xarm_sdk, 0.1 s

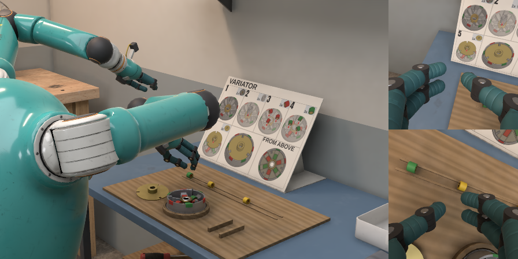R 567 103 92, 64 -7 -76, 31 -89 34, 17, tips 0 -17 145, 12 17 146, -12 17 147. L 558 284 292, 80 19 -56, 23 -97 0, 17, tips 0 18 146, 12 -16 147, -12 -17 147. Base. Camera -402 -1140 674, 60 75 -29, 78 -62 0
right.set_servo_cartesian([566.7, 103.0, 92.3, 156.1, -33.3, 32.6])
right.set_gripper_position(114)
right.move_thumb(0.0, -17.3, 145.3)
right.move_index(11.5, 16.6, 146.3)
right.move_middle(-11.5, 16.8, 146.8)
left.set_servo_cartesian([558.0, 284.0, 292.3, 179.8, -55.8, 13.7])
left.set_gripper_position(114)
left.move_thumb(0.0, 17.6, 145.6)
left.move_index(11.5, -16.0, 146.7)
left.move_middle(-11.5, -16.8, 146.8)
base.move(0.0, 0.0, 0.0)

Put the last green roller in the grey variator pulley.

right.set_servo_cartesian([593.4, 147.2, 90.4, 151.5, -39.3, 36.2])
right.move_thumb(0.0, -17.0, 145.3)
right.move_index(11.5, 16.7, 146.2)
right.move_middle(-11.5, 16.9, 146.7)
left.move_thumb(0.0, 16.9, 145.6)
left.move_index(11.5, -15.9, 146.8)
left.move_middle(-11.5, -16.9, 146.7)
base.move(-0.1, 0.0, 0.0)
